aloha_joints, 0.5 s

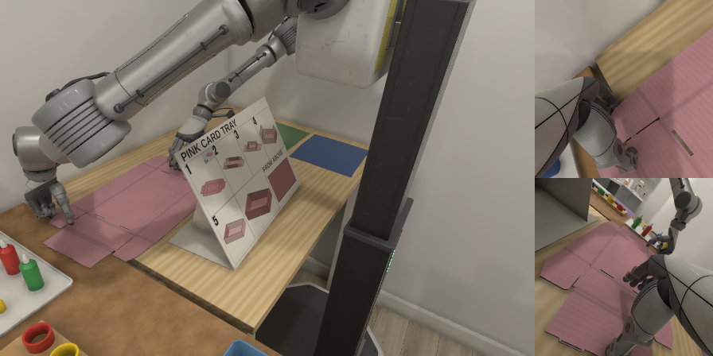R joints 48 31 -86 89 84 -24 -41, 503 20 25, -1 16 -99, -3 99 16, 104, tips 9 -9 132, 25 112 135, 7 113 135, -11 113 131. L joints 30 50 -58 75 53 -53 35, 580 420 6, -42 -1 -91, -91 -2 42, 39, tips 13 -13 130, 16 -89 131, 7 -47 80, -11 -43 71. Torso joints 940. Base. Camera -196 785 630, 40 -74 -54, -86 -51 7
[0.529, 0.869, -1.008, 1.314, 0.928, -0.921, 0.605, 0.38, 0.013, -0.013, 0.130, 0.016, -0.089, 0.131, 0.007, -0.047, 0.080, -0.011, -0.043, 0.071, 0.834, 0.545, -1.501, 1.552, 1.474, -0.422, -0.710, 1.00, 0.009, -0.009, 0.132, 0.025, 0.112, 0.135, 0.007, 0.113, 0.135, -0.011, 0.113, 0.131, 0.940, 0.000, 0.000, 0.000]

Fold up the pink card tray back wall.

[0.529, 0.865, -1.010, 1.307, 0.929, -0.917, 0.598, 0.00, 0.015, -0.037, 0.125, 0.019, -0.066, 0.127, 0.007, -0.047, 0.073, -0.011, -0.044, 0.065, 0.829, 0.545, -1.495, 1.545, 1.503, -0.419, -0.744, 0.99, 0.009, -0.007, 0.133, 0.025, 0.112, 0.135, 0.007, 0.113, 0.135, -0.011, 0.113, 0.131, 0.940, 0.000, 0.000, 0.000]
